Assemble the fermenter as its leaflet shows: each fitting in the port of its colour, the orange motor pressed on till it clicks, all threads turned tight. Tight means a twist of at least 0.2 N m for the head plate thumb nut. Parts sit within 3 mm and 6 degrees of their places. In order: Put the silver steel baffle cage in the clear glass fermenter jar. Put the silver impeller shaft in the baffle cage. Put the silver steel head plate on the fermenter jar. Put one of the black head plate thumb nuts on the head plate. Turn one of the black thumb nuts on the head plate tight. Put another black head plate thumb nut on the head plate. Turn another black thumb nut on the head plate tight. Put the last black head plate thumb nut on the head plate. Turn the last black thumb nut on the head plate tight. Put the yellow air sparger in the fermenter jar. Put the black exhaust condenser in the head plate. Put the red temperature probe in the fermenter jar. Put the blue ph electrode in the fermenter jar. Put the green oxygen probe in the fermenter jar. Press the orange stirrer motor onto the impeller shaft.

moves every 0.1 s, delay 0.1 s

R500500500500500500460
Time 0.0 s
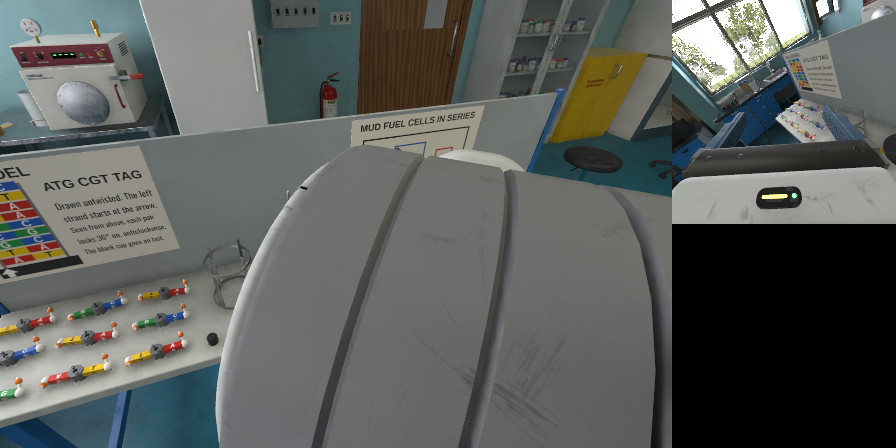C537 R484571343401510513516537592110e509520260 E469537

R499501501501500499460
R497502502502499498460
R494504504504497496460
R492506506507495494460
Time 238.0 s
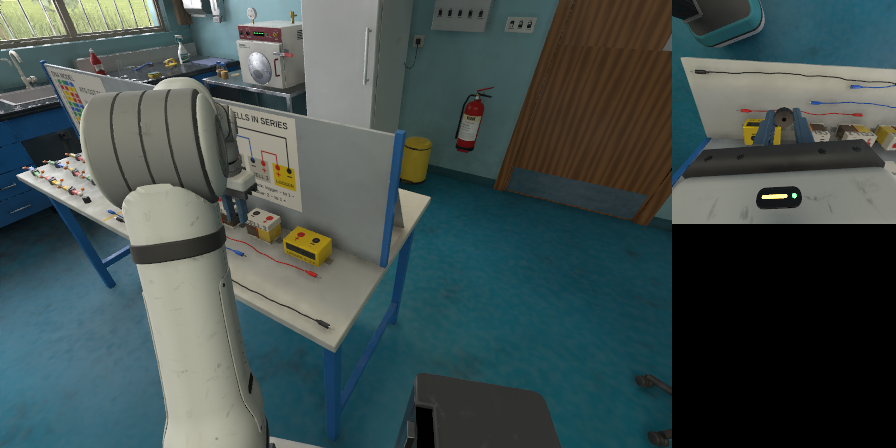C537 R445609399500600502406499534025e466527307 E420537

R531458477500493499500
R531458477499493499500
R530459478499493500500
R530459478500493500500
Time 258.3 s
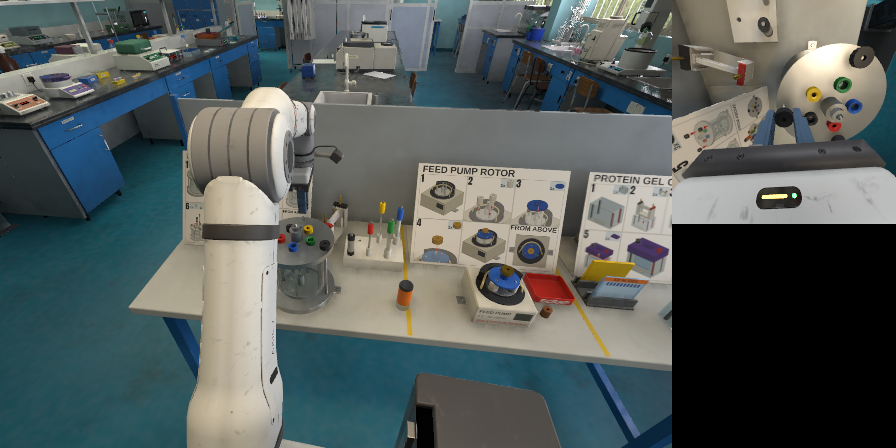C537 R480618417500600499496499400025e476537327 E420537

R499511500
R500509500
R500508500
R500506500
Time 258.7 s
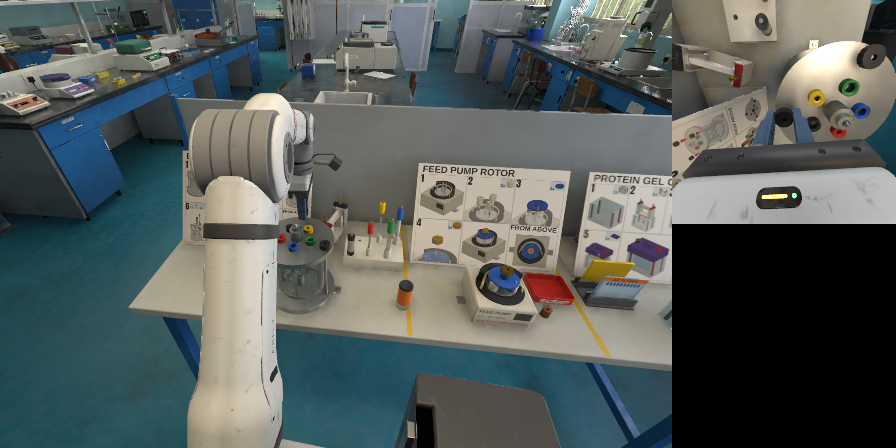C537 R480623417500600499496499400025e476538328 E420537

R500507500500504499500
R501504500500522499500
R501501499500543500500
R501501500500554500500
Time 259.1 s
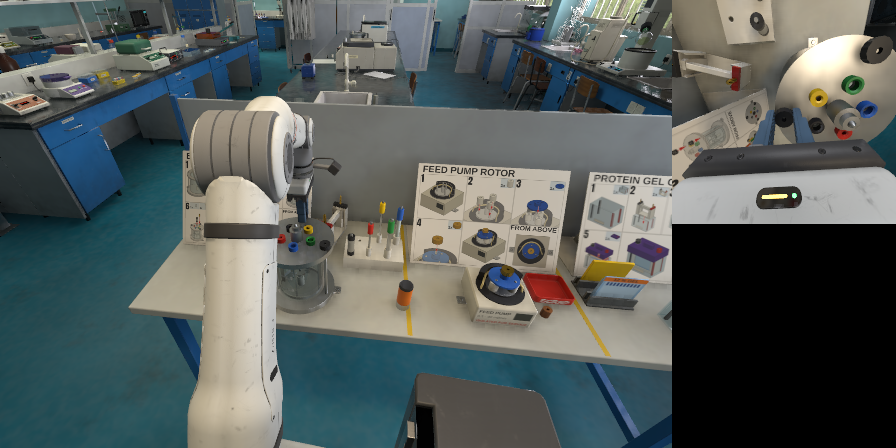C537 R480624417501600499475499403025e476538329 E420537

R501501500500556500500
R501501500500556500500
R501501500500557500500
R501501500499557500500
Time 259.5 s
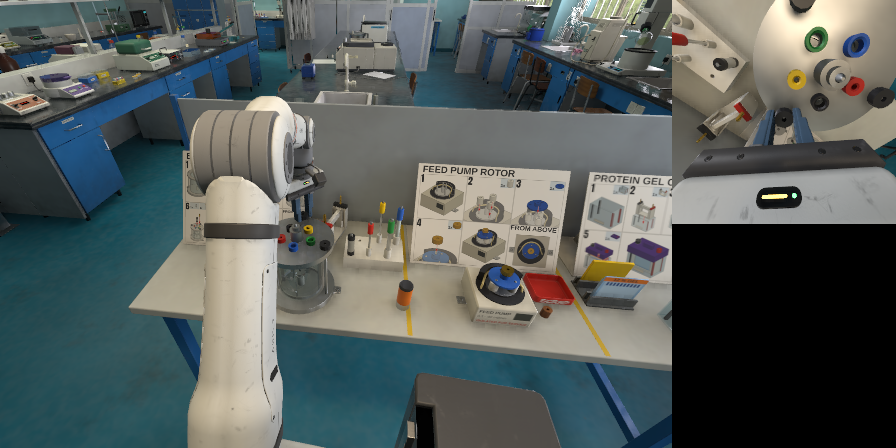C537 R480625417501600499413500450024e476538328 E420537

R501501500499557500500
R501501500500557500500
R502501500500556500500
R502501500499556500500
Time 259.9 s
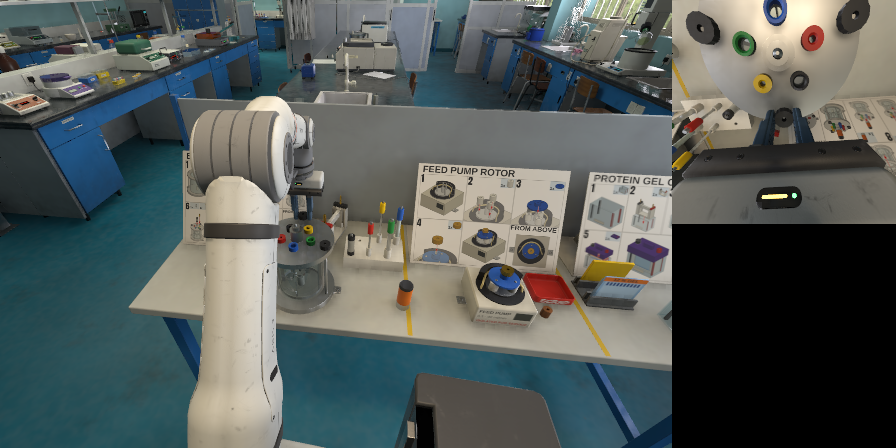C537 R480625417500600499404501529024e476538328 E420537

R502501500499557500500
R502501500500557500500
R502501500500557500500
R502501500499557500500
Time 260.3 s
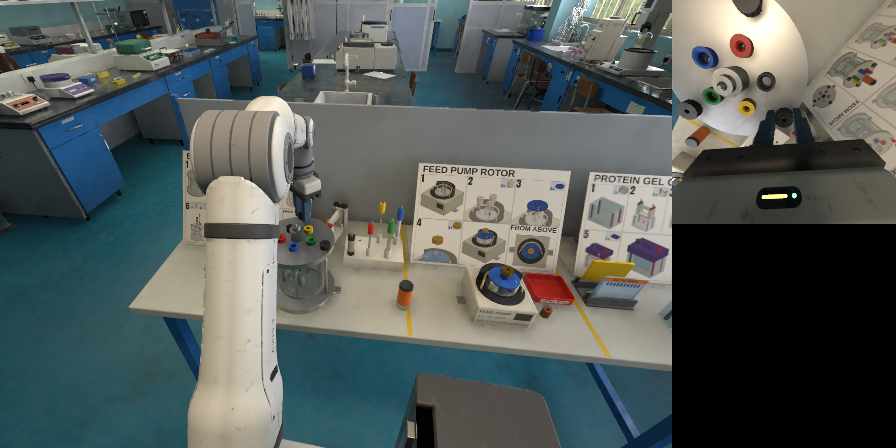C537 R480625417500600499455501589024e476538328 E420537

R502501500499557500500
R502501499499556500500
R502501499499556500500
R502500499499557500500
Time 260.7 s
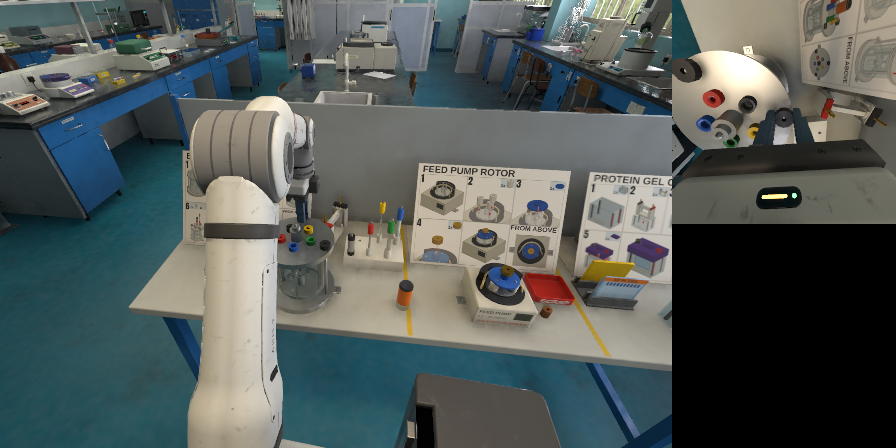C537 R479625417500600500533500594024e476538328 E420537

R502500499499557500500
R502500499499557500500
R502500499499553500500
R502500499499534500500
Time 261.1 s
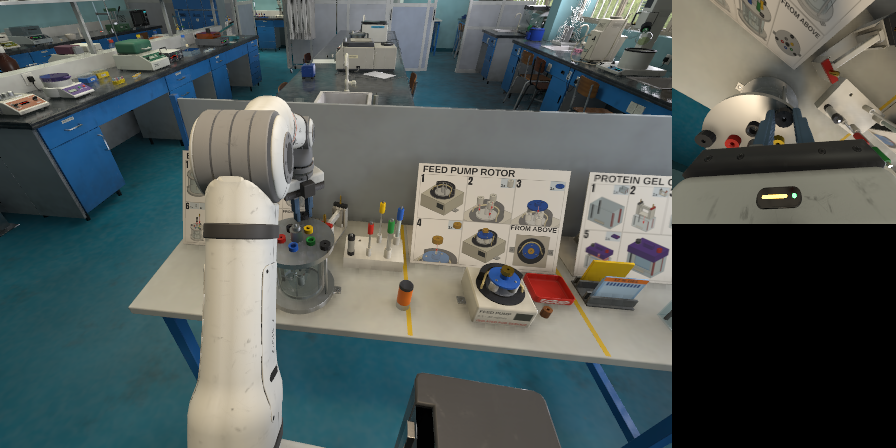C537 R480625417501600500591499541024e476538328 E420537

R502500499499514500500
hold
hold
R500500500500500500500
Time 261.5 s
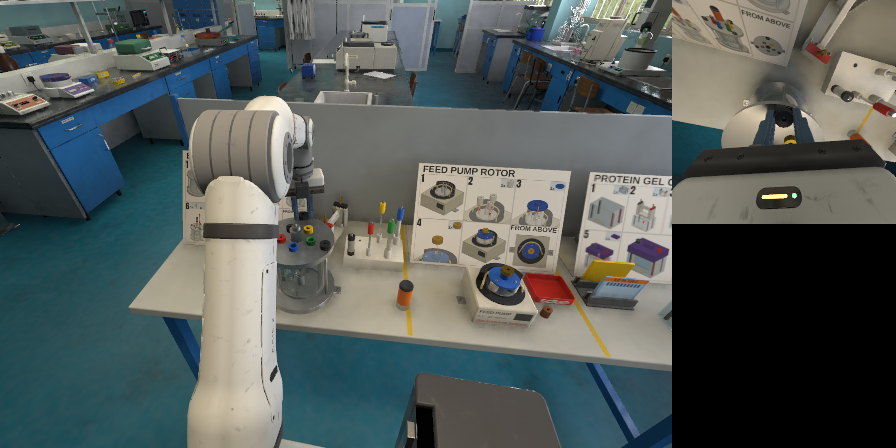C537 R480625417501600500598499521024e476538328 E420537

hold
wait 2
R500500500500500500510
R500500500500500500506
hold
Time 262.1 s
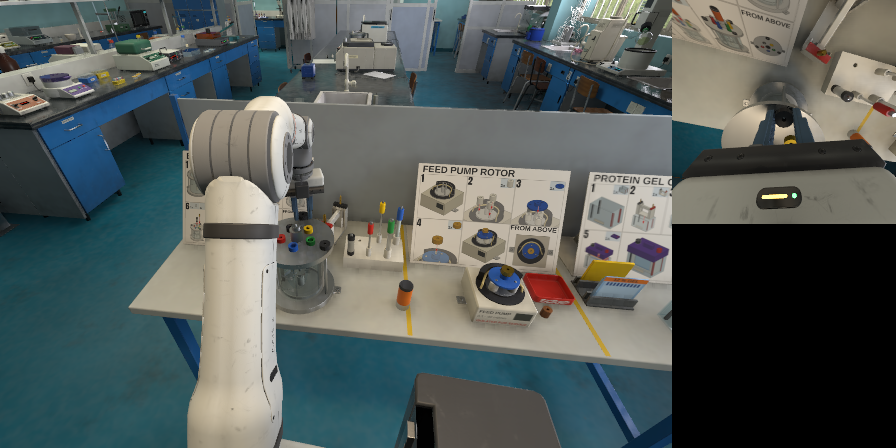C537 R479625417501600500598499521025e476538328 E420537

hold
R500499500500498500500
R501500499499481500500
R501500499499460500500
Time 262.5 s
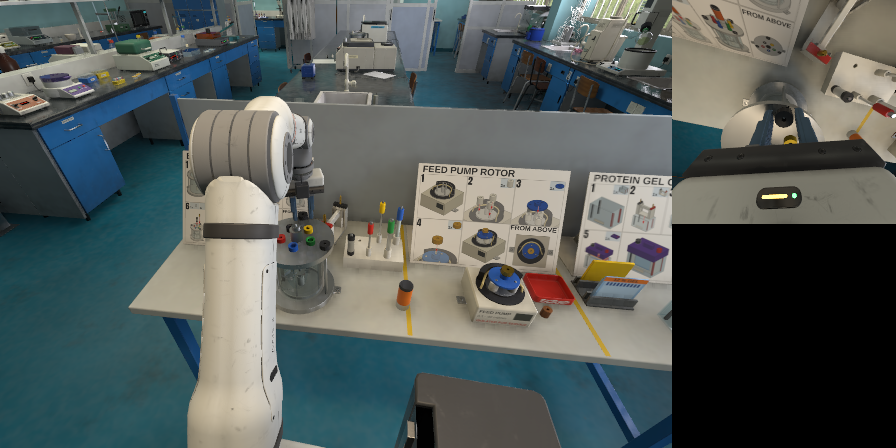C537 R480625417501600499595499531030e476538328 E420537

R501501499500447500500
R501500500500443500500
R501500500500443500500
R500500500500443500500
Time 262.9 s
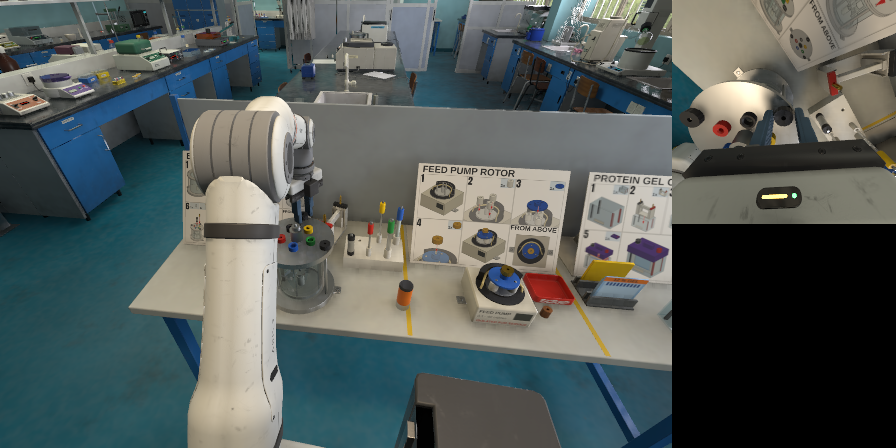C537 R480625417501600499544501590030e476538329 E420537

R500500500500443500500
R500499500500443499500
R500500500500443499500
R499500500500443500500
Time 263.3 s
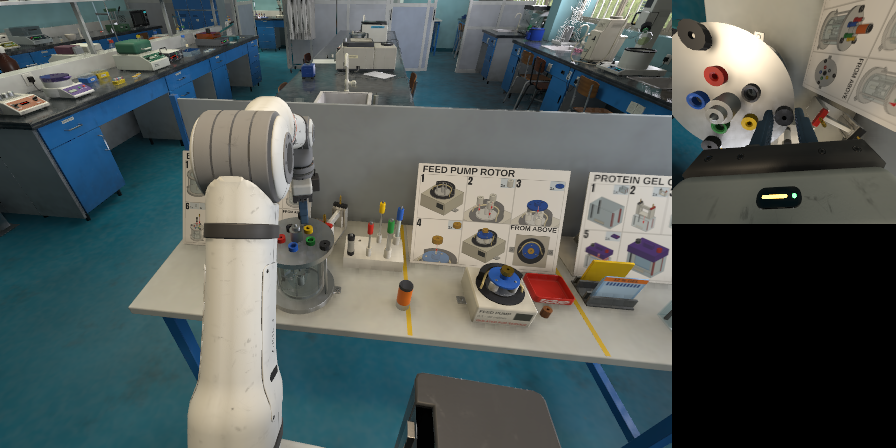C537 R480625417502600499464501593030e476538328 E420537

R500500500500443500500
R500500500500443500500
R500499500500443500500
R500499500500443499500
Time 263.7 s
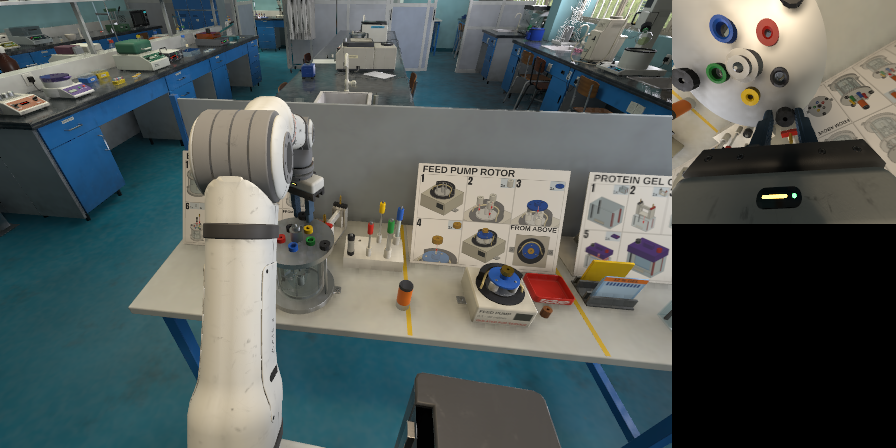C537 R480625417501600500407501537030e476538328 E420537

R500500500500443499500
R500500500500443500500
R500500500500443500500
R500500500500443500500
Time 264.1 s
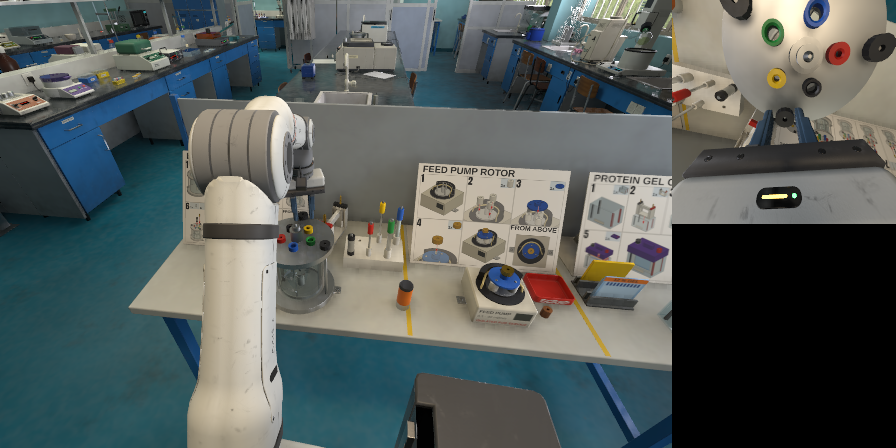C537 R480625417501600500410501457030e476538328 E420537

R500500500500443499500
R500500500500443499500
R500500500500443500500
R500500500500444500500
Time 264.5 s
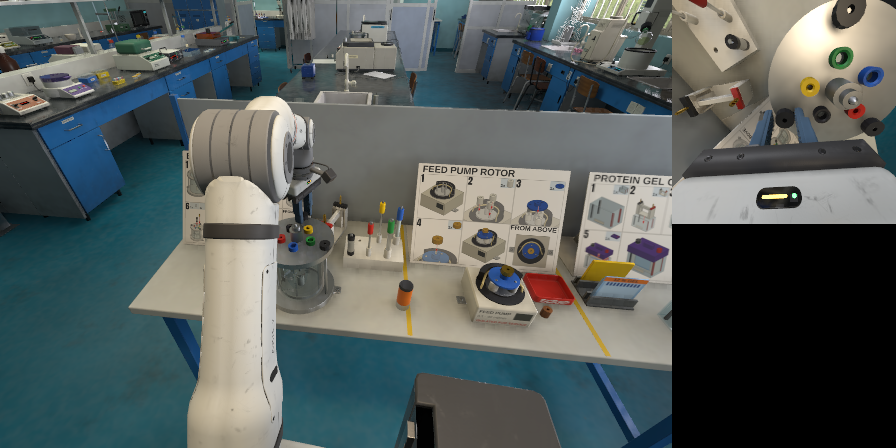C537 R480625417500600500470500404030e476538328 E420537

R500500500500444500500
R500499500501443499500
R500499500501443499500
R500500499500443500500
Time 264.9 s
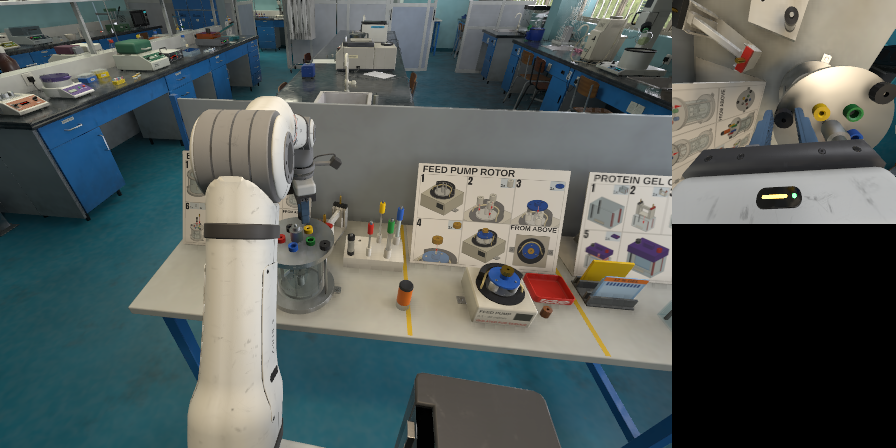C537 R480625417500600500549500413030e476538328 E420537

R500500500500443500500
R500500500500444500500
R500499500500461499500
R500500500
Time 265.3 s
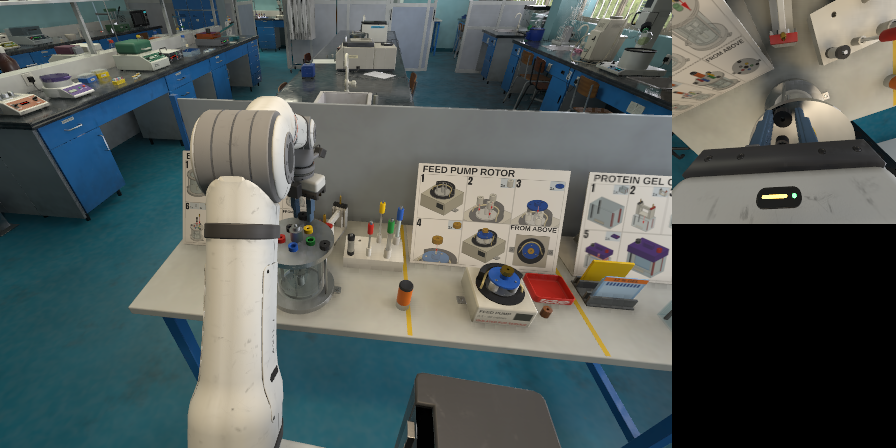C537 R480625417500600499595499468030e476538328 E420537

R500500500500497500500
R500500500500500501483
hold
hold
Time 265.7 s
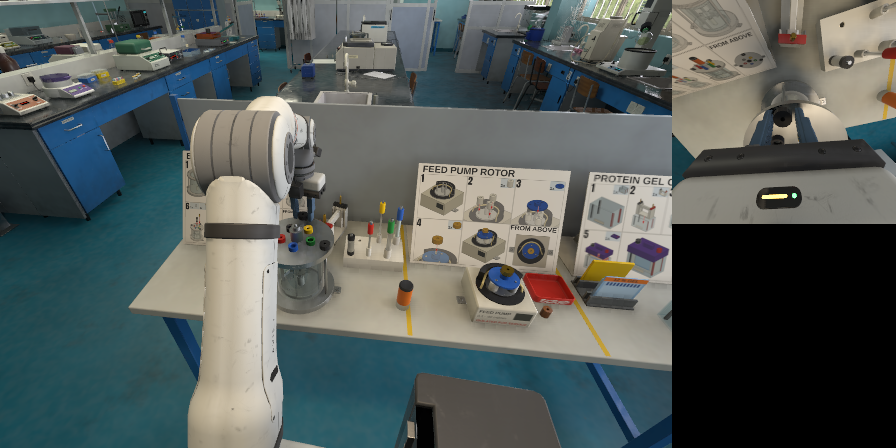C537 R480625417500600499596500471030e476538328 E420537

hold
R501500499500500499500
hold
R501500499500501500500
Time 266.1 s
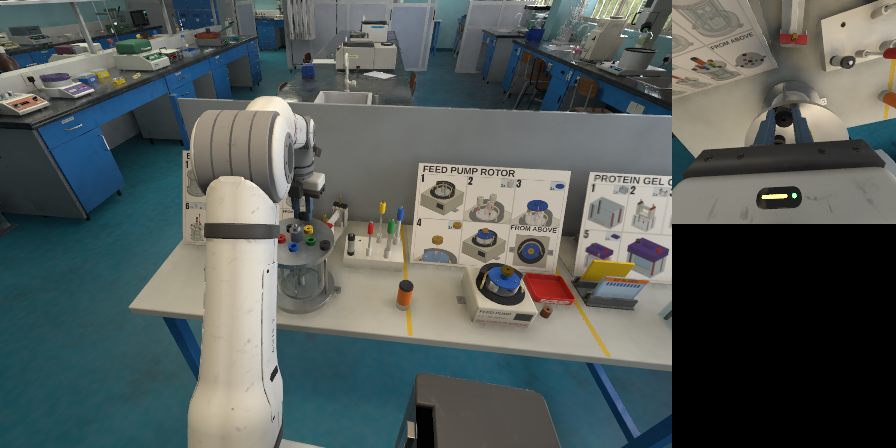C537 R480625417500600499596500471023e476538328 E420537

R501500499500518500500
R501500499500540500500
R501500499500553500500
R501500499500556500500
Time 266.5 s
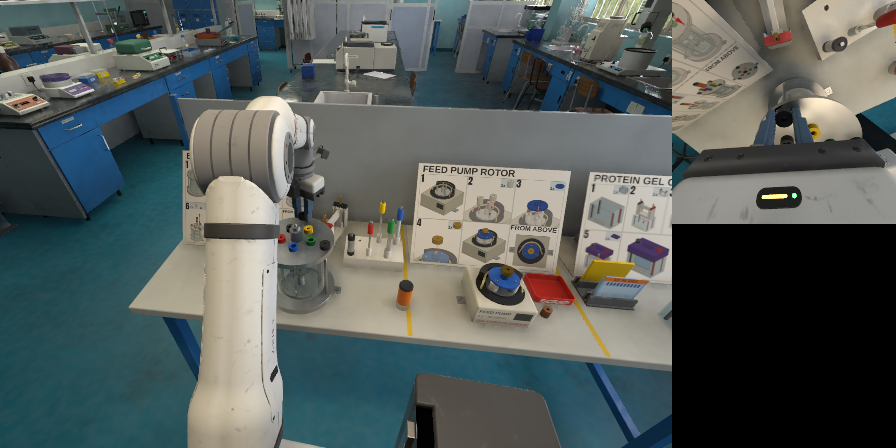C537 R480625417500600500573500431023e476538328 E420537

R501500499500556500500
R501500499500556500500
R501500500500557501500
R501500500500557501500
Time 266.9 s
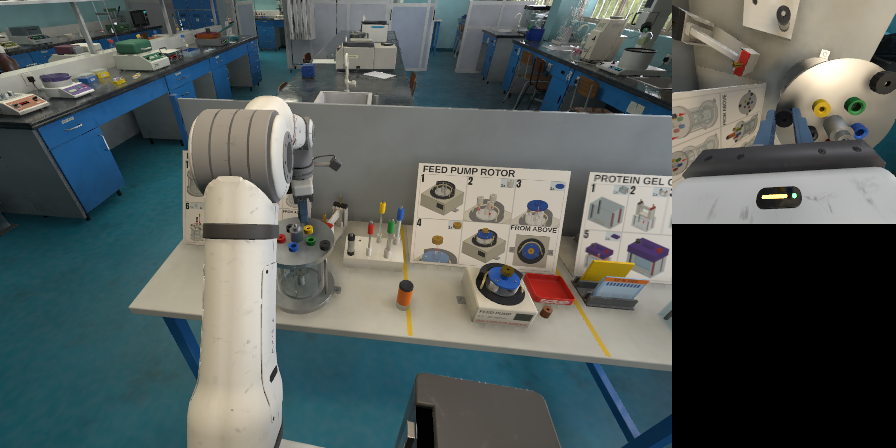C537 R480625417501600500501500400023e476538328 E420537

R501500500500556501500
R501500500500556501500
R501500500500557501500
R501500500500557501500
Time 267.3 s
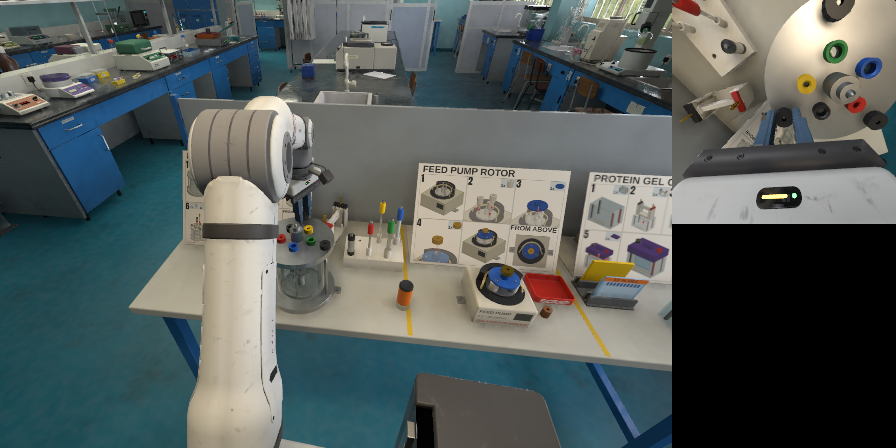C537 R480625417501600500429501430023e476538328 E420537

R501500500500556501500
R502500500500556501500
R502500500501557501500
R502500500501557501500
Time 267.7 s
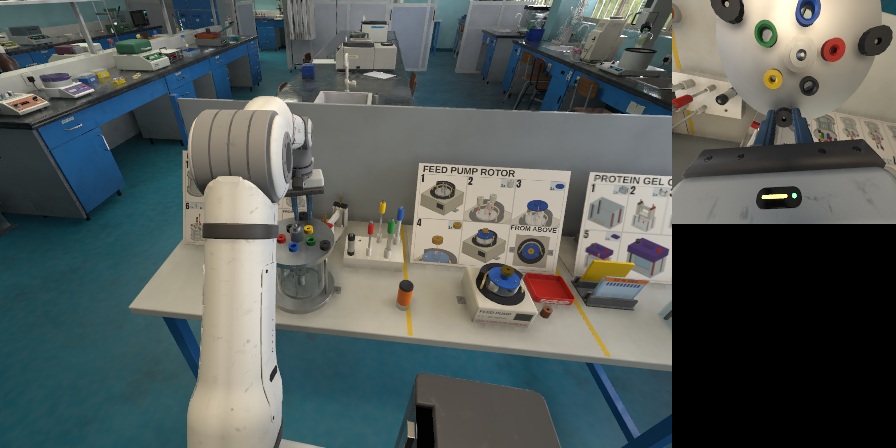C537 R480625417502600500400502503023e476538328 E420537

R502499500500557501500
R502499500500556501500
R502499500500556501500
R502499500500557501500
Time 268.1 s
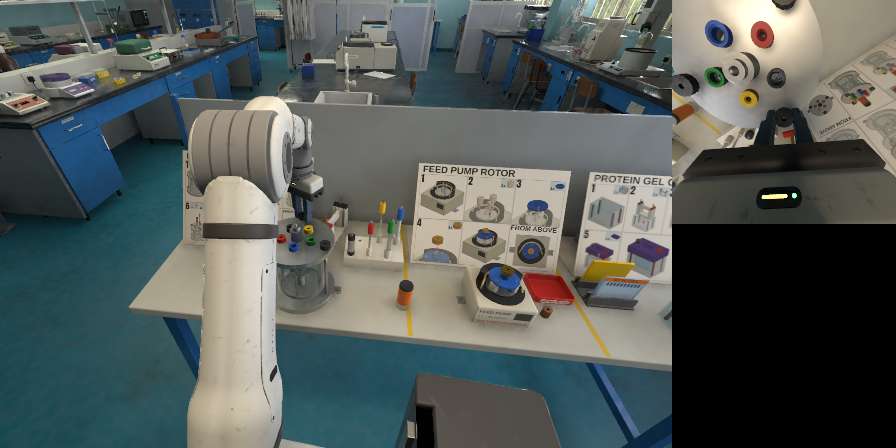C537 R480625417502600499433502574023e476538328 E420537

R502499500501557501500
R502499500501556500500
R502499500501556500500
R502499499501557500500
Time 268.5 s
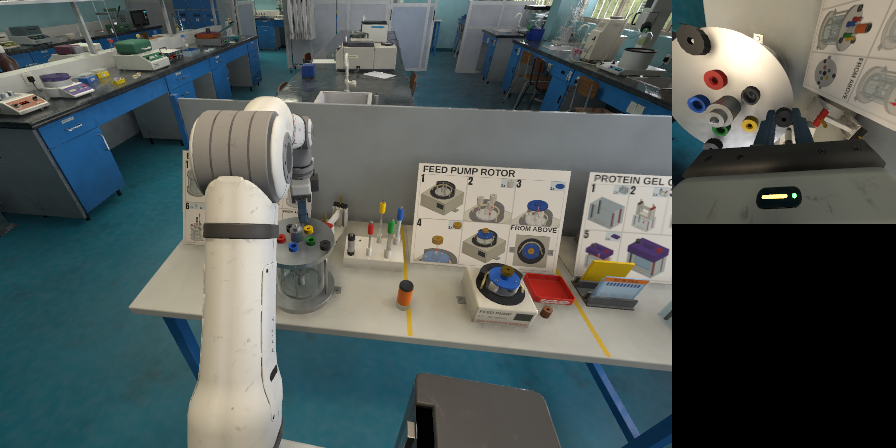C537 R480625417502600499507501600023e476539329 E420537

R502499499501557500500
R502499499501555501500
R502499499501538500500
R502499499500517500500
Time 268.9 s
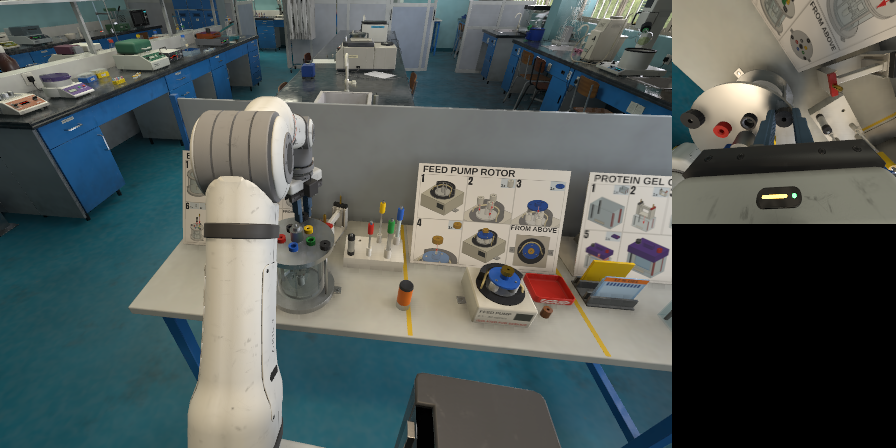C537 R480625417501600499570500571023e476538328 E420537

hold
hold
R500500500500500500500
hold
hold
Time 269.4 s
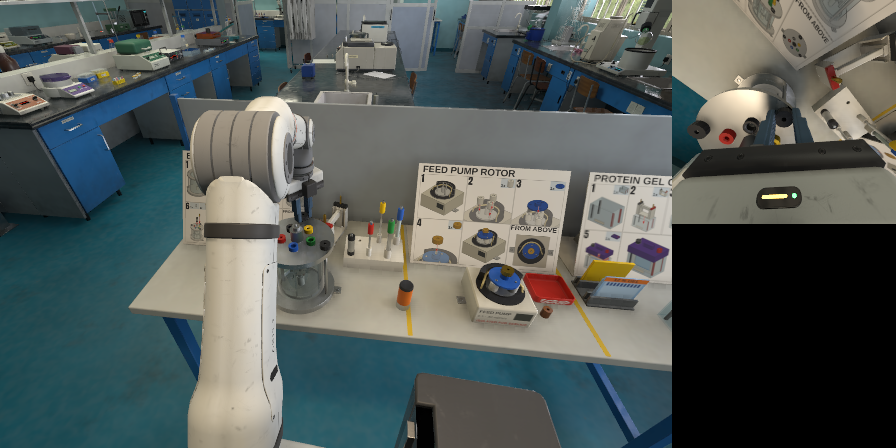C537 R479625417501600499573500569023e476539329 E420537

hold
R500500500500500500510
R500500500500500500508
hold
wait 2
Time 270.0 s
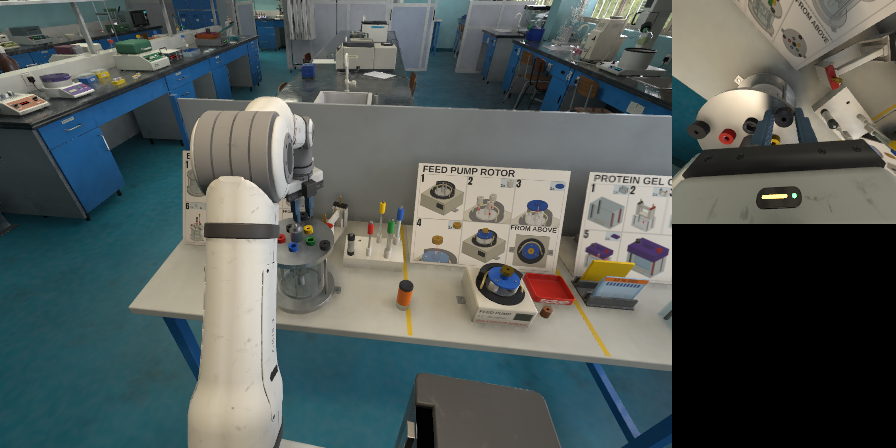C537 R479625417501600499573500569031e476539329 E420537

R501499499500487500500
R501499499500465500500
R501499500501450500500
R501500500501445500500
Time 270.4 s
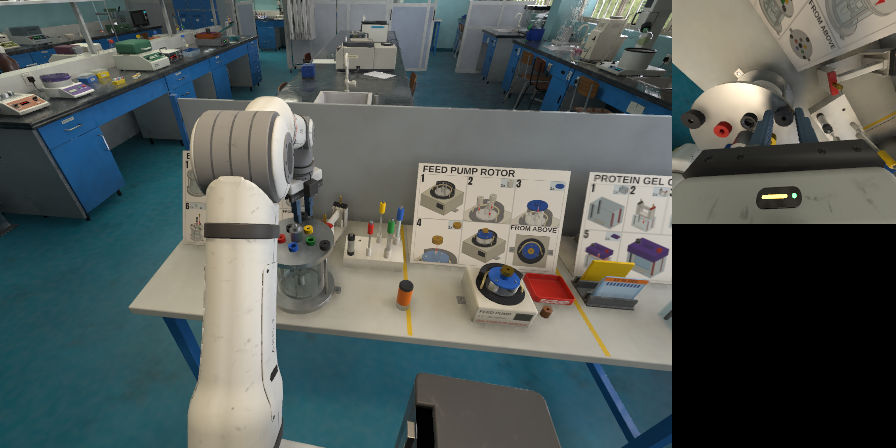C537 R480625417501600499547501588031e476538328 E420537

R500500500500444500500
R500499500500444500500
R500500500500445500500
R500500500500445500500
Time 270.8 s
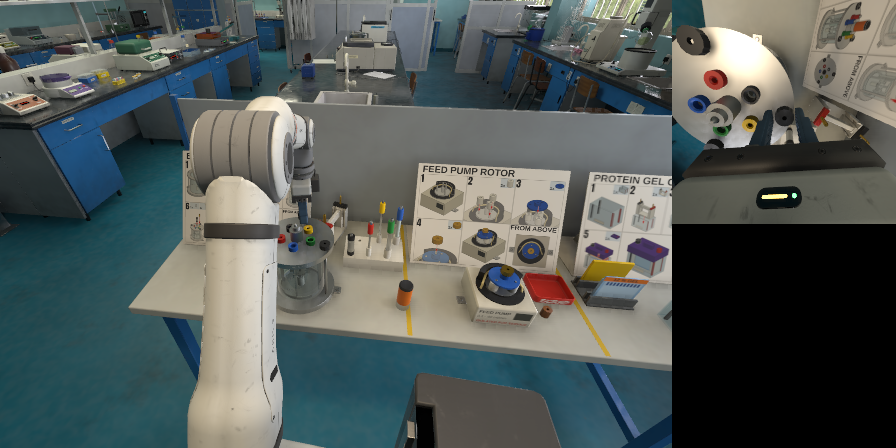C537 R480625417501600499469501595031e476538328 E420537

R500500500500444500500
R500500500500444500500
R500499500500445500500
R500499500500445500500
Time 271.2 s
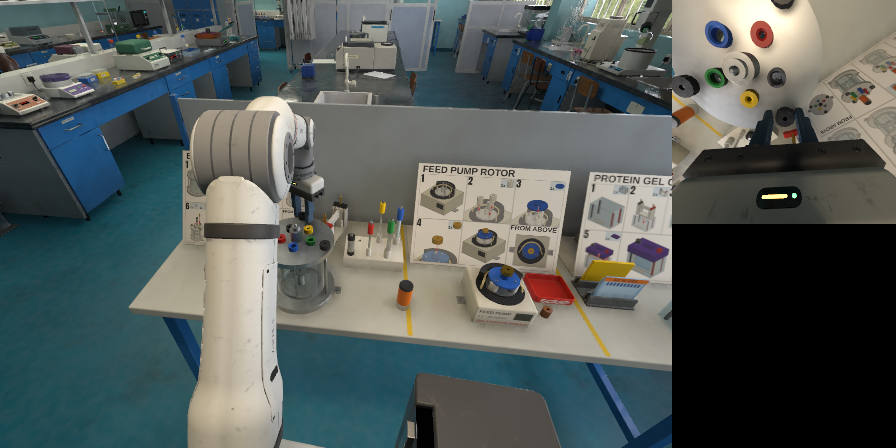C537 R480625417500600499410501544031e476538328 E420537

R500500500500444500500
R500500500500444500500
R500500500500445500500
R500500500500445500500
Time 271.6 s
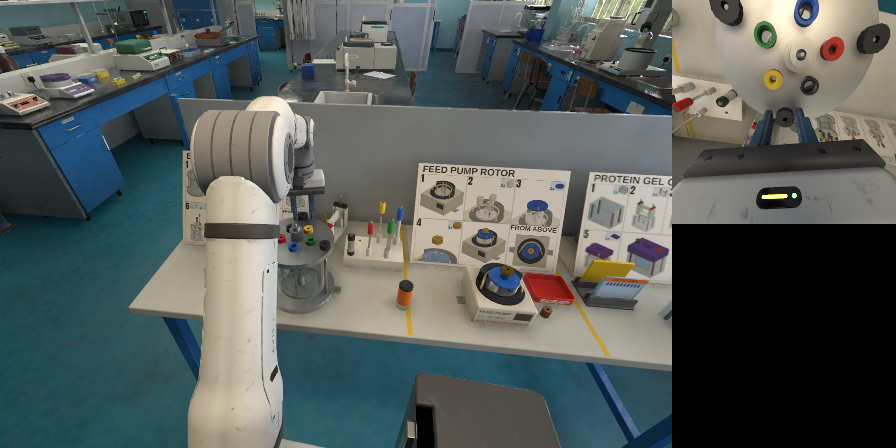C537 R480625417500600499406500466031e476538329 E420537

R500500499500444500500
R500500500500444500500
R500500500500444500500
R500500500500445500500
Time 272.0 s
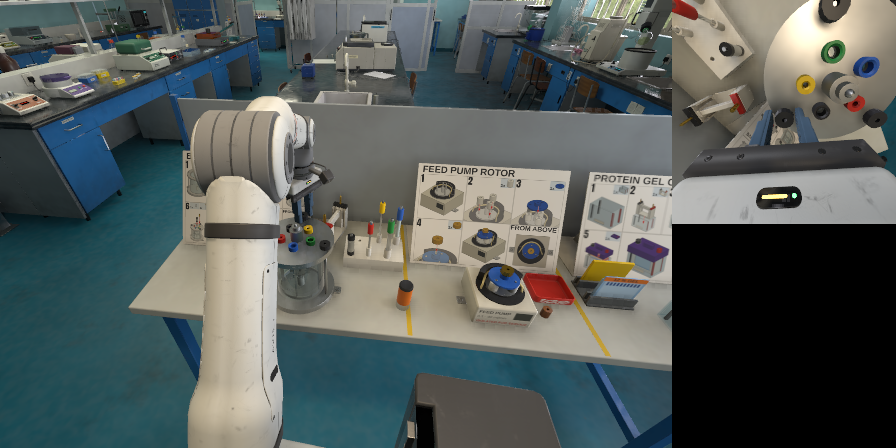C537 R480625417501600498460499408031e476539329 E420537

R500500500500445500500
R500500500500444500500
R500500500500444500500
R500500500500445500500
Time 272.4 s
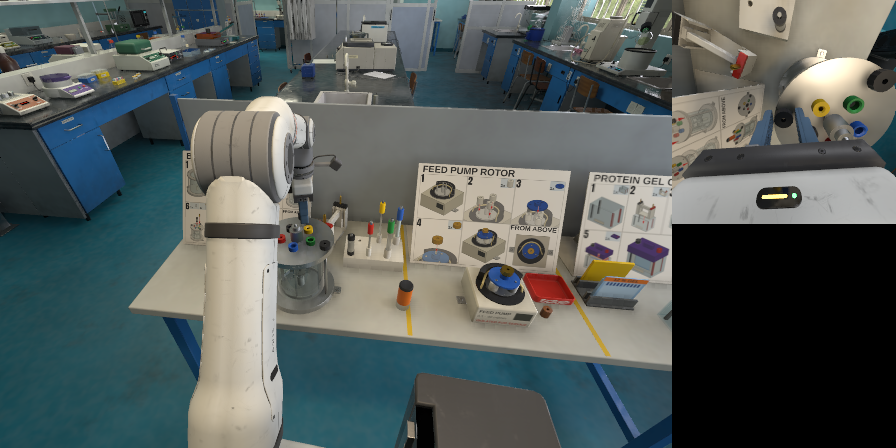C537 R480625417501600498538498408031e476539329 E420537

R500500500500445501500
R500500500500445501500
R500500500501458500500
R500499500501480500500
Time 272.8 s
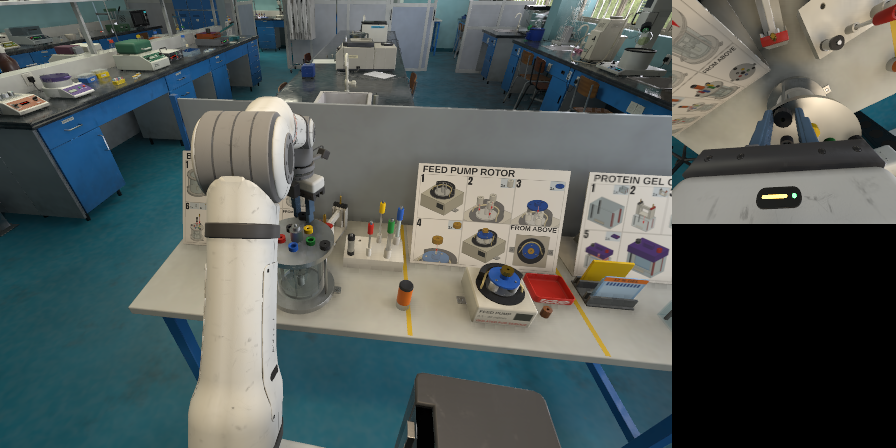C537 R480625417501600498592499461031e476538329 E420537

R500499500500495500500
R500499500500500500483
R500500500
hold
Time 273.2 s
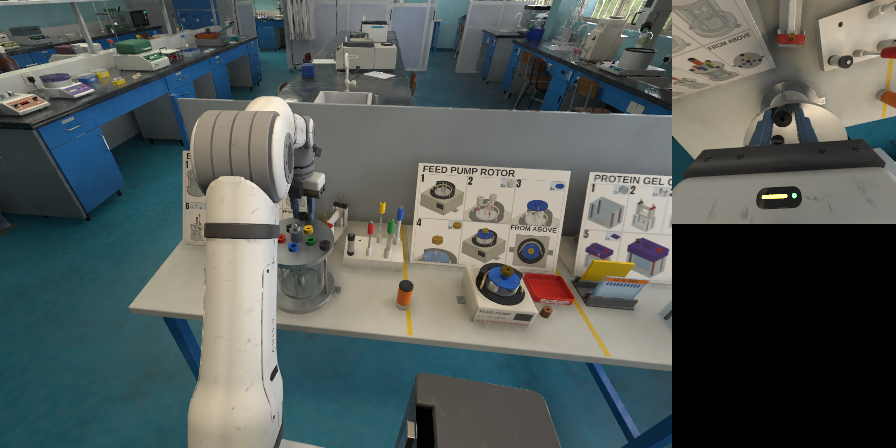C537 R480625417501600499595499470031e476538328 E420537

hold
hold
hold
hold
R502500500500514500500
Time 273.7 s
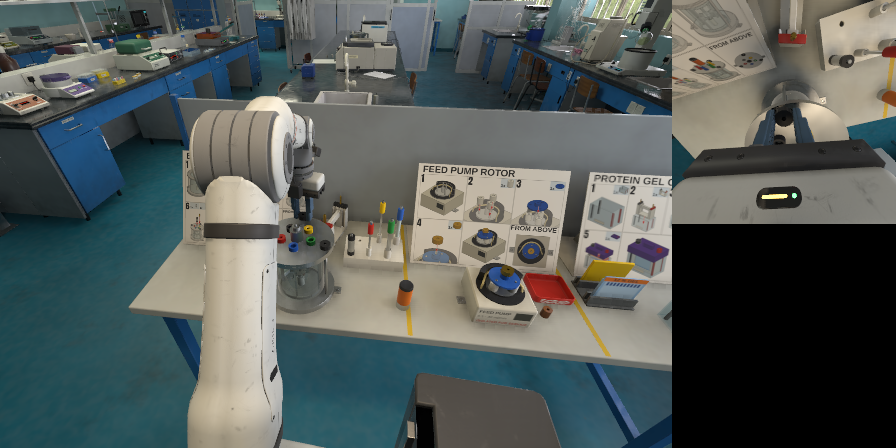C537 R480625417501600499595499470024e476538328 E420537

R502500500500536500500
R502500500500552500500
R502500500500557500500
R502500500499558500500
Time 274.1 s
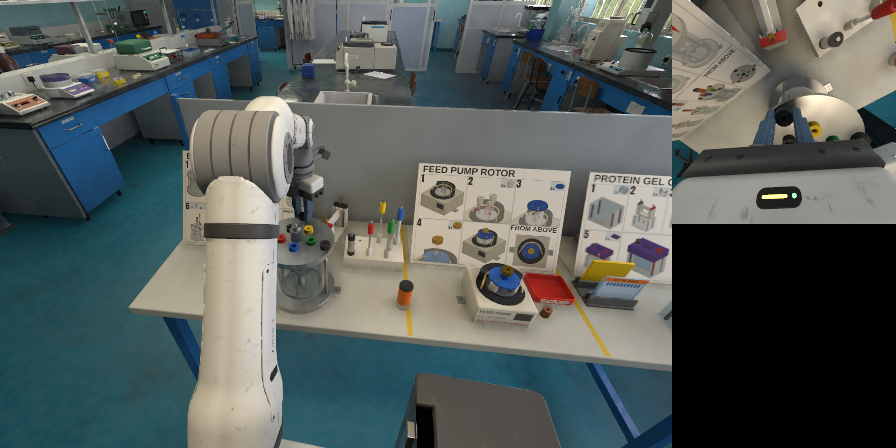C537 R480625417501600499567499426024e476538328 E420537

R502500499499558500500
R502500499499558500500
R502500499499558499500
R502500499499558499500
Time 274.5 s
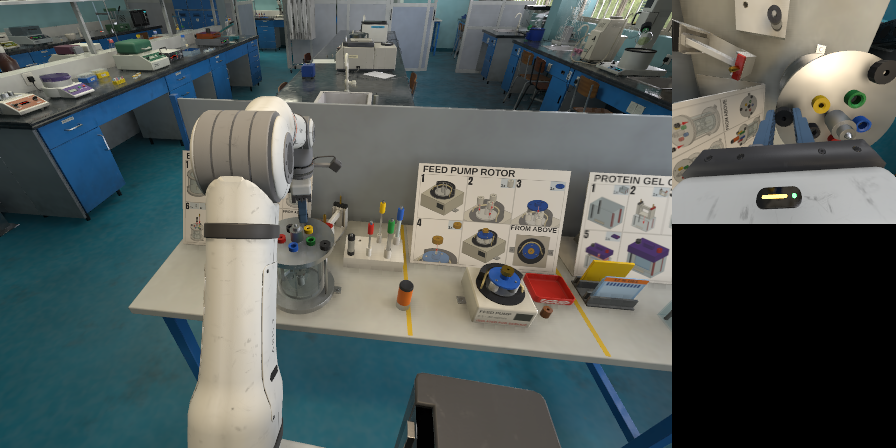C537 R480625417500600499491499400024e476538328 E420537

R502500499499558500500
R502500499499558500500
R502500499499557500500
R502500499499557500500
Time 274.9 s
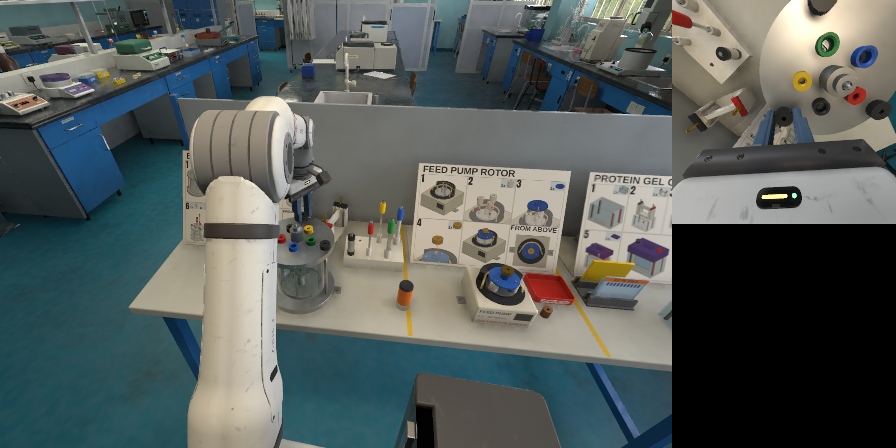C537 R480625417501600499421500439024e476538328 E420537

R502500499499558500500
R502500499499558500500
R501500499499558500500
R501500499499558501500
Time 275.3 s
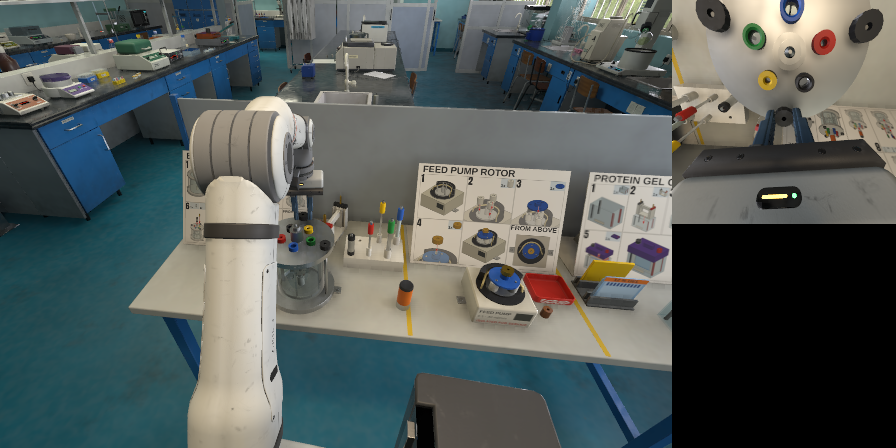C537 R480625417501600499401501516024e476538328 E420537

R501500499499558500500
R501500499500558500500
R501500499500557500500
R501499499500557500500
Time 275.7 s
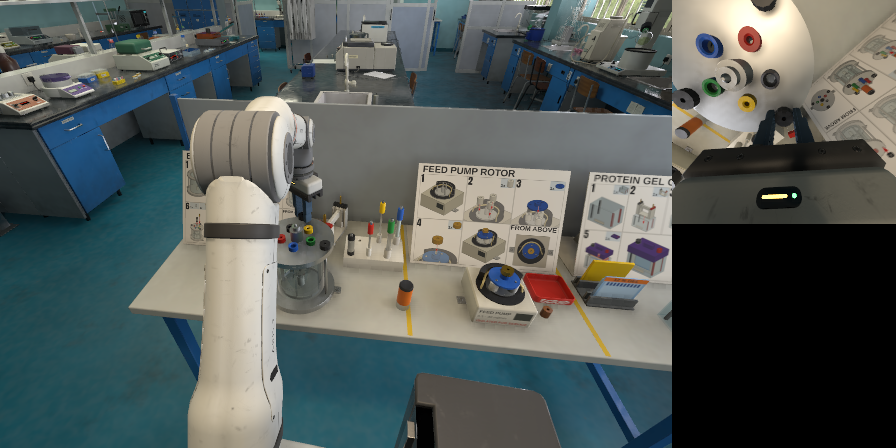C537 R480625417501600499445501583024e476538328 E420537

R501499499500558500500
R501499499500558500500
R501499499500557500500
R501499499500557500500
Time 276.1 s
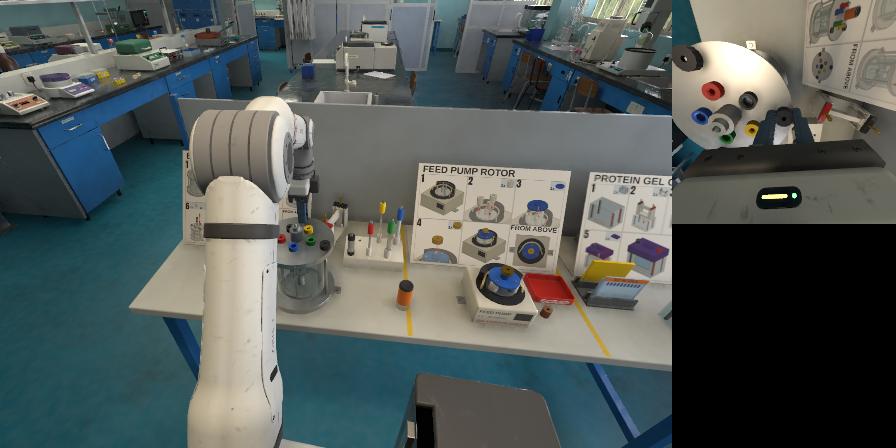C537 R480625417501600499524501597024e476538328 E420537

R501499499499558500500
R501499500499558500500
R501499500500557500500
R501499500500543500500
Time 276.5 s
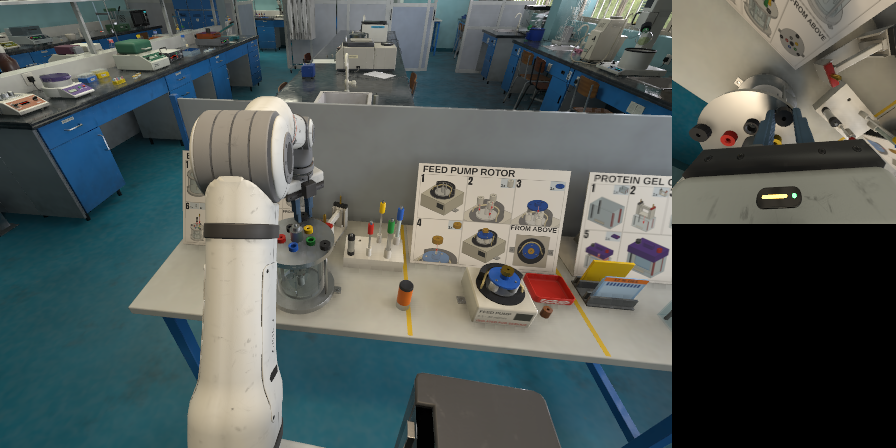C537 R480625417501600499587500549024e476538328 E420537

R501499500500521500500
R501499500500506500500
hold
R502499500500500500510
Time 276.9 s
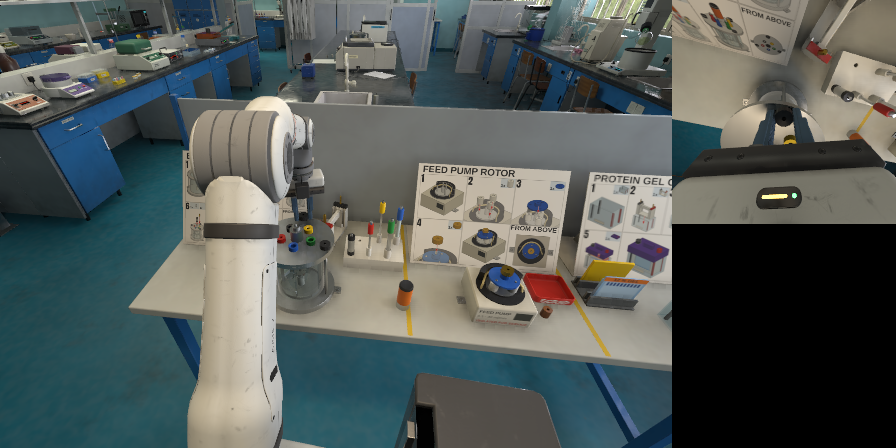C537 R480625417501600499598499522024e476538328 E420537

R502499500500500500506
hold
hold
hold
